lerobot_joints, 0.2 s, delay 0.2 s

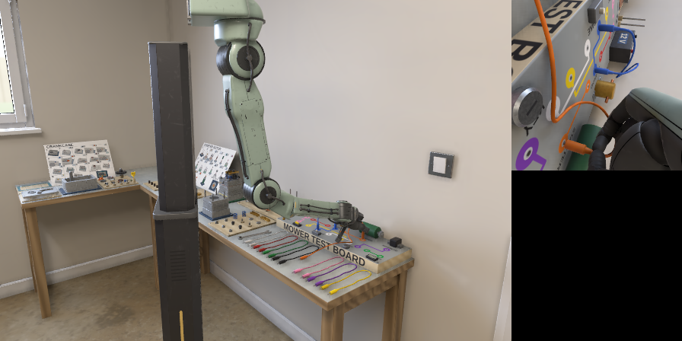R joints -14 4 72 66 -34 -147, 624 240 79, 84 11 -52, -12 99 0, 0, tips 23 48 128, 25 63 131, 8 55 76, -14 52 67. Torso joints 830. Base. Camera -58 -1091 671, 16 96 -23, 99 -16 0
{"j1.pos": -14.2, "j2.pos": 4.1, "j3.pos": 72.1, "j4.pos": 66.2, "j5.pos": -34.2, "j6.pos": -147.3, "grip.pos": 0, "thumb_x.pos": 23.0, "thumb_y.pos": 47.8, "thumb_z.pos": 128.5, "index_x.pos": 25.0, "index_y.pos": 63.3, "index_z.pos": 131.2, "middle_x.pos": 8.2, "middle_y.pos": 54.6, "middle_z.pos": 75.6, "ring_x.pos": -13.7, "ring_y.pos": 51.5, "ring_z.pos": 67.4, "t1.pos": 829.8, "forward.pos": 0.0, "left.pos": 0.0, "turn_left.pos": 0.0}

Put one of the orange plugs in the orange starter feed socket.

{"j1.pos": -13.8, "j2.pos": 5.5, "j3.pos": 66.7, "j4.pos": 71.1, "j5.pos": -33.1, "j6.pos": -153.6, "grip.pos": 0, "thumb_x.pos": 26.5, "thumb_y.pos": 71.8, "thumb_z.pos": 112.6, "index_x.pos": 30.5, "index_y.pos": 39.7, "index_z.pos": 113.3, "middle_x.pos": 8.2, "middle_y.pos": 54.6, "middle_z.pos": 75.4, "ring_x.pos": -13.7, "ring_y.pos": 52.0, "ring_z.pos": 67.1, "t1.pos": 829.2, "forward.pos": 0.0, "left.pos": 0.0, "turn_left.pos": 0.0}
